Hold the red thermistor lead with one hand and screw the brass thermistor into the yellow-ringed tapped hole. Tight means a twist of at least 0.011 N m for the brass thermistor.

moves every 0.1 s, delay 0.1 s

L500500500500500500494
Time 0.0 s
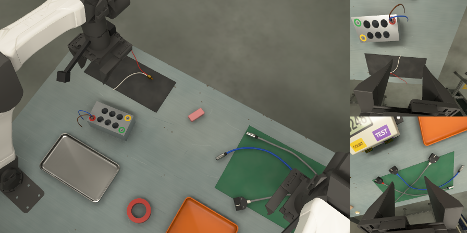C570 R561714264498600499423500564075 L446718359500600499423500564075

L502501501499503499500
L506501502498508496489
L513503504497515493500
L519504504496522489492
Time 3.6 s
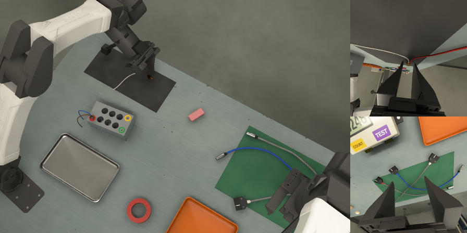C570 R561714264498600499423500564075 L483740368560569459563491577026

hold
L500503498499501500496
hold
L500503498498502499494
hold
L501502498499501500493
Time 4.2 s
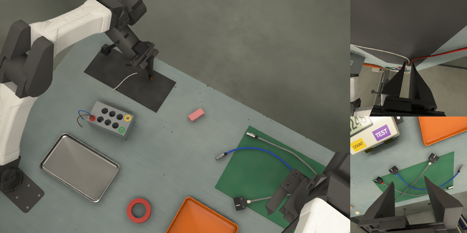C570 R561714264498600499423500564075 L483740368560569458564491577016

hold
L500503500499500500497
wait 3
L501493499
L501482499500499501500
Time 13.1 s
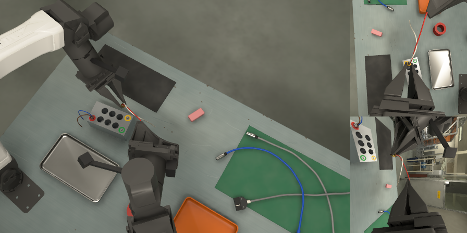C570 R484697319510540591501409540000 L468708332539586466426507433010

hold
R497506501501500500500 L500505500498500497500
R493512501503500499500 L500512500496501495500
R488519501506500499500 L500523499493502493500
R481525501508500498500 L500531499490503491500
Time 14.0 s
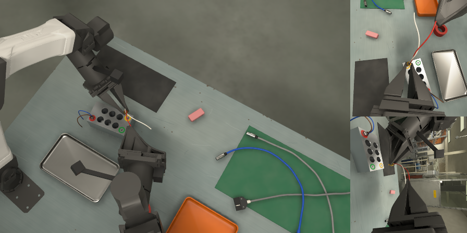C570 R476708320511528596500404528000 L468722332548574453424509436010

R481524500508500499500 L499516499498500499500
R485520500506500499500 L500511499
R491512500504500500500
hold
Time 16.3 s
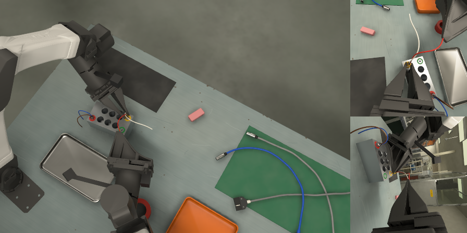C570 R469716321511517598500402517000 L468727331548573452424508436010

hold
hold
hold
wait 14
L500501501
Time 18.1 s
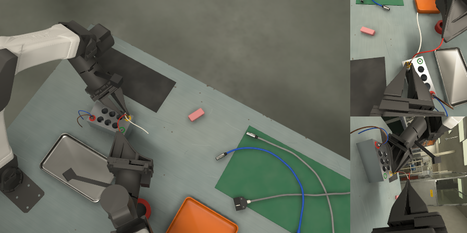C570 R469716321511517598500402517000 L468727331548573452424508436010

L500503501
L499505501
L499506501
L499506500
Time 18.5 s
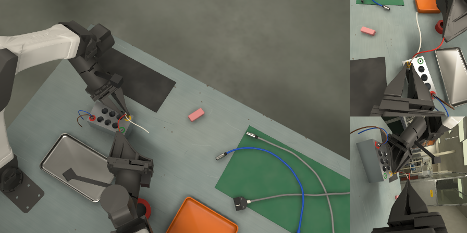C570 R469716321511517598500402517000 L468727332549573452424509436010

L499506499
L499505499
hold
hold
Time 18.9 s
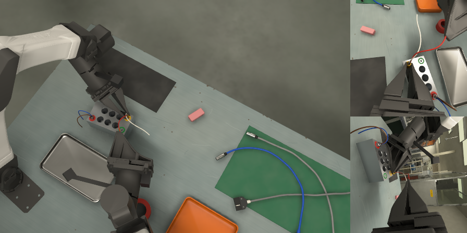C570 R469716321511517598500402517000 L468728332549573452424509436010

hold
L499504499500507501500
L500504498500514501500
L500504500501518501500
L500503500501519501500
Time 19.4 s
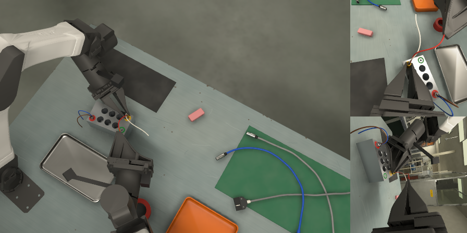C570 R469716320511517598500402517000 L468728331544573447418508443010

L500503500501519501500
L500503501501519501500
L500503501501520501500
L499503501501518500500
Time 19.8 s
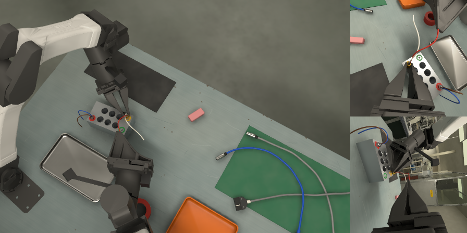C570 R469716321511517598500402517000 L468729331531573440408508462010

L500503501501513500500
L500502501
L500498502
L500495502
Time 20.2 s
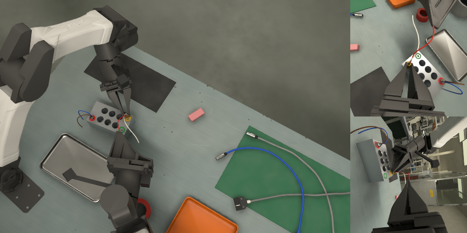C570 R469716321511517598500402517000 L468729331523574436404508474010

L501495501500500500500
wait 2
L501499498
L501501499499500499516
hold
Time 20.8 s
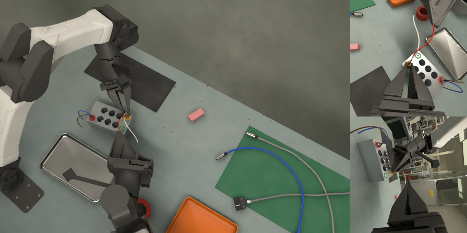C570 R469716320511517598500402517000 L468729332523575437404508475010

L500501499
hold
L501501498499500501500
R500502498 L501500498502498504500
R500501497 L501500500506496508500
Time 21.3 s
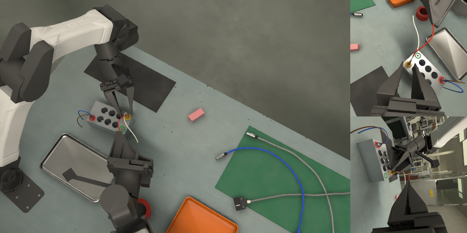C570 R469716320511517598500402517000 L468729332523575437404508475026

R499500496 L501499500513493513497
R499498495 L502497500518491517500
R498497495 L502497501522488518500
R499496495 L502498501524485517500
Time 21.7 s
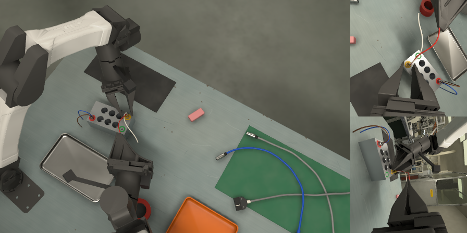C570 R469717319511518598499402518000 L468729331516584447405498469023

L502498502525482514500
L502498502525481511500
L502499503525479507500
L502499502524479504500
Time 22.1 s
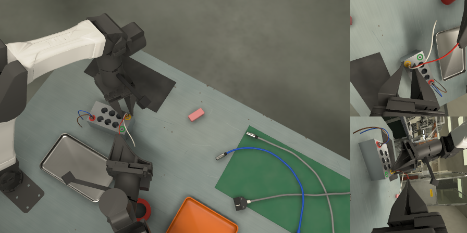C570 R469716319511517598499402518000 L469728332506595471412491452023

L502499502521481501500
L502499501516486500500
L502499501510491499500
hold
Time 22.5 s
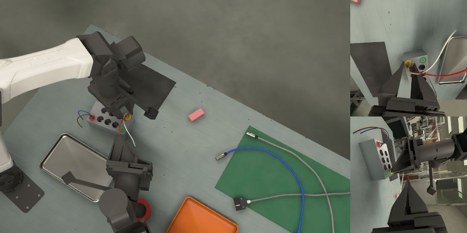C570 R469716319511517598499402518000 L470728332505600500428503431023

hold
L500499500501500500500
hold
hold
L500499499
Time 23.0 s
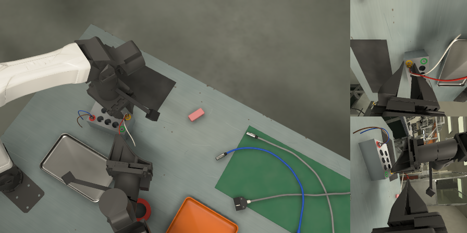C570 R469716319511517598499402518000 L470728332504600504430506429023

L501498498500500500485
hold
hold
hold
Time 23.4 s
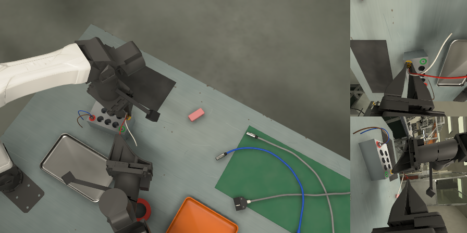C570 R469716319511517598499402518000 L470728332504600504430506429009

L500498500500503500500
L499499501501516501497
L498500501501532502506
L498500499502549503500
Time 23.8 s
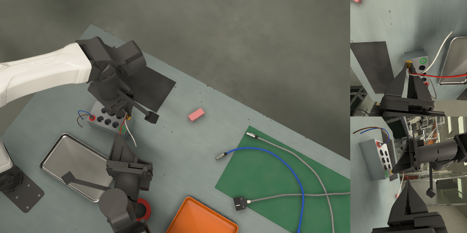C570 R469716319511517598499402518000 L470728332504600504426506432009

R499499498 L499500499502560504500
L498500500502566504500
L499500500502568503500
R500500498500500500500 L499500501502568503500
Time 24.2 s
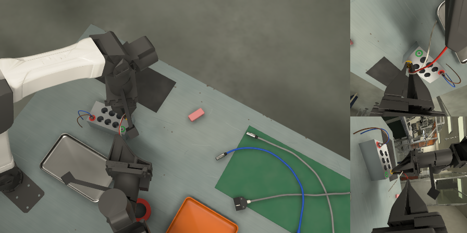C570 R468716318511517598499402517000 L470728332503600504400503501009

L499500501503568502500
L500500501503566502500
L500500501502562502500
L500500501502549502500
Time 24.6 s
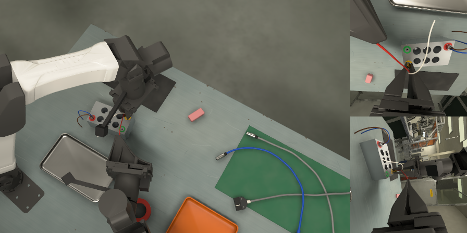C570 R469716318511518598499402518000 L470728332505600504430500571009

L501500501502536501513
L500500501501521501500
hold
L500500500
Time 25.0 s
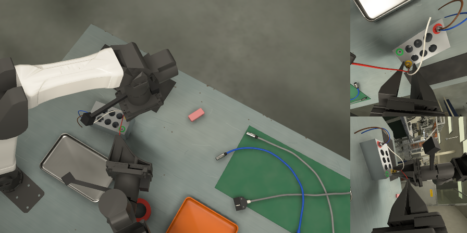C570 R469716318511518598499402518000 L470728333505600504463499593022

hold
hold
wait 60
L499500500499482500500
L498499500498463499500
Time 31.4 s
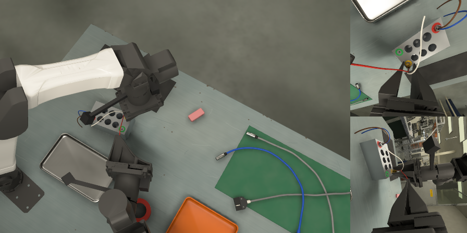C570 R468716318511518598499402518000 L470728333505600504464498593022

L499499500498444498500
L499499501497435498500
L499499501497431497500
L500498501497429497500
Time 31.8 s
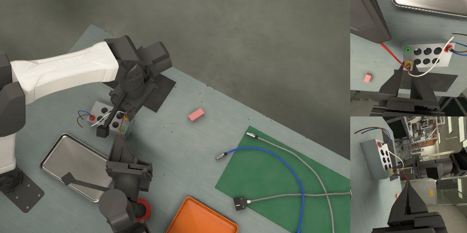C570 R468716318511518598499402518000 L470728333505600504415502553022

L501498500497428497500
L501498500497429497500
L502499500497431497500
L501499499497436497500
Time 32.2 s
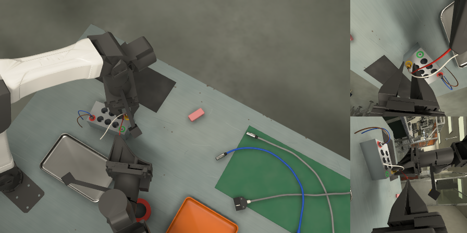C570 R468716318511518598499402518000 L470728332504600504404505472022

L502499500498449497500
L500499501498464498486
L501499501499480499500
hold
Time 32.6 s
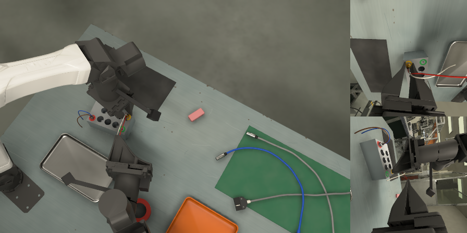C570 R468716318511518598499402518000 L470728332504600504432506427016

hold
L501499501501502499500
R500497499 L499500501501516500497
L498500501501533501500
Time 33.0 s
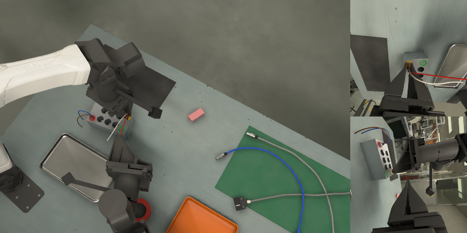C570 R469716318511518598499402518000 L470728332504600504436505423009

L498500500502552502500
R499499499 L499500500503564503500
L499500500503569503500
L499499501503571503500
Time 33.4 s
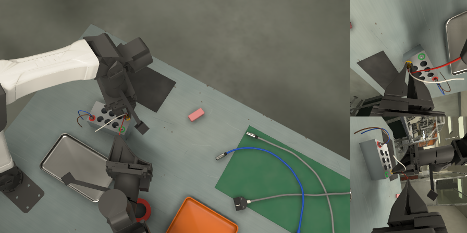C570 R468716318511518598499402518000 L470728332504600504404504474009

L500499501503572502500
L500499501503572502500
L501499501503569502500
L502499501503564501500
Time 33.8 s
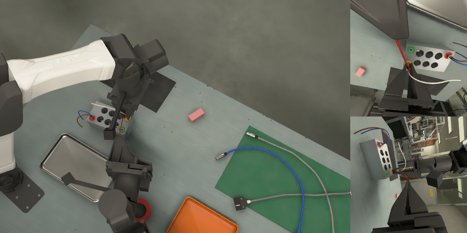C570 R468716318511518598499402518000 L470729332504600504416502555009

L503499501503552501500
L502499501502538500513
L502499500501522500500
hold
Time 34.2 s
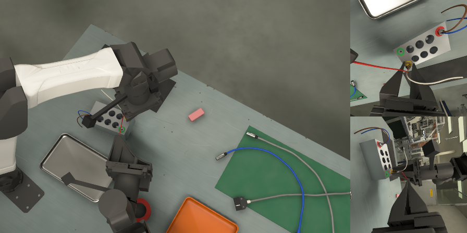C570 R468716318511518598499402518000 L470728332506600504460499592022

L502499500
L501499500500498500500
L500499500499483499500
L498500500498464499500
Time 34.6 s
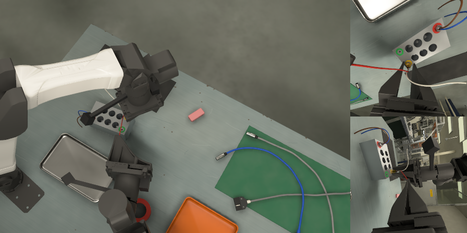C570 R468716318511518598499402518000 L470728332506600504462499593022

L498500501498446499500
L499500502497435498500
L500499501497430497500
L501498501497428497500
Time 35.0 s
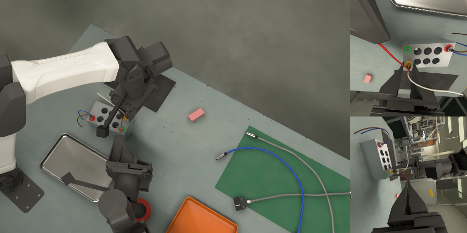C570 R468716318511518598499402518000 L470729333505600504415502553022

L501498500497428497500
L501498500497429497500
L501499500497431497500
L501499499497437497500
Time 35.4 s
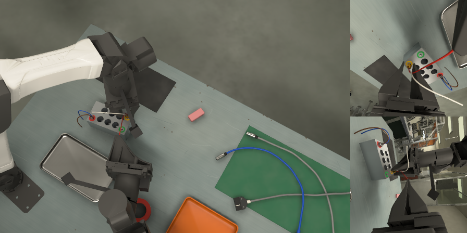C570 R468716318511518598499402518000 L470728332504600504404505471022

L501499499498450497500
L500499501498464498486
L500499501499480499500
L502499501500491499500
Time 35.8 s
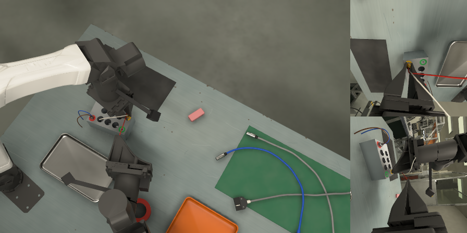C570 R468716318511518598499402518000 L470728332504600504432506427010

hold
L501499501501501499500
L499500502501516500500
L498500501501534502500
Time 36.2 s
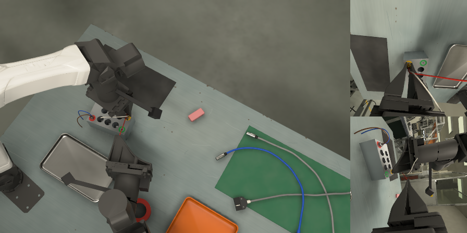C570 R468716318511518598499402518000 L470728332504600504436505423009

L499500500502552503500
L499499499502563503500
L499499500502569502500
L499499501503571502500
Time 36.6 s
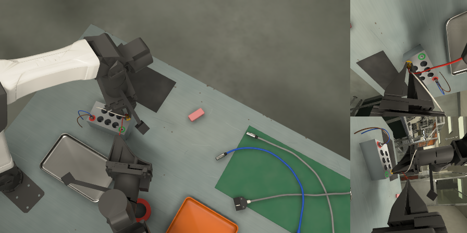C570 R468716318511518598499402518000 L470728332503600504404504473009

L500499501503572502500
L500499501503572502500
L501498501503569502500
L502498501503565501500
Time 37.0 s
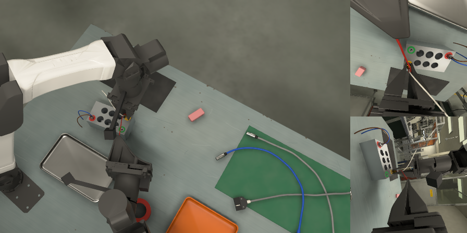C570 R468716318511518598499402518000 L470729332504600504411502545009

L502498501503552501500
L502499501502538500513
L502499500501522500500
L501499500
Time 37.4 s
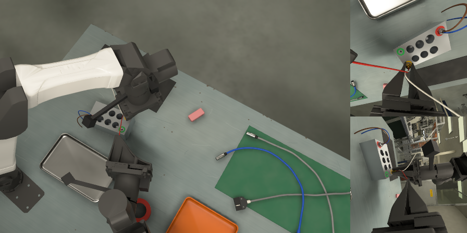C570 R468716318511518598499402518000 L470729332506600504457499590014

hold
L501499500500498500500
L499499500499482500500
L498499500498463499500
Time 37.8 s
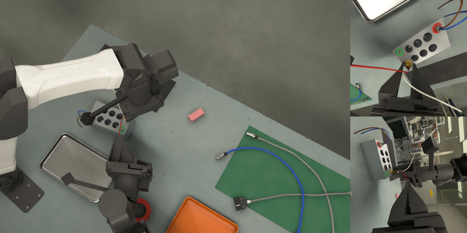C570 R468716318511518598499402518000 L470729332505600504463499593022

L499499502498445498500
L500499502498435498500
L500499501497430497500
L501499500497429497500
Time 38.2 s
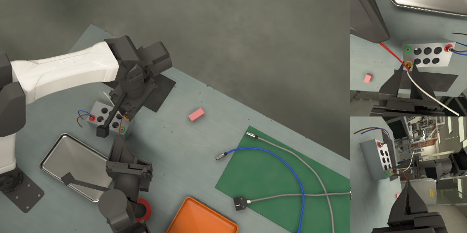C570 R468716318511518598499402518000 L470729333505600504415502553022

L500498501497428497500
L501498500496428497500
L501498500496430497500
L502499499497436497500
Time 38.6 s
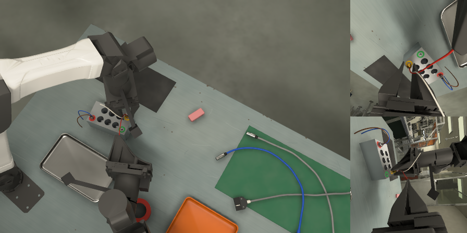C570 R468716318511518598499402518000 L470728332504600504404505472022

L502499499498449498500
L500500501499465498500
L501500500499480498500
hold
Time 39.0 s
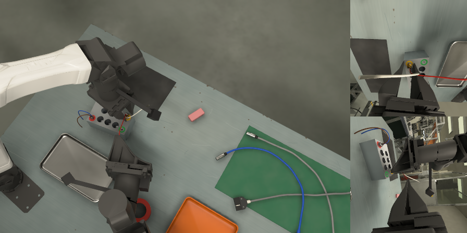C570 R468716318511518598499402518000 L470728332504600504434506425022

L501499499
hold
hold
hold
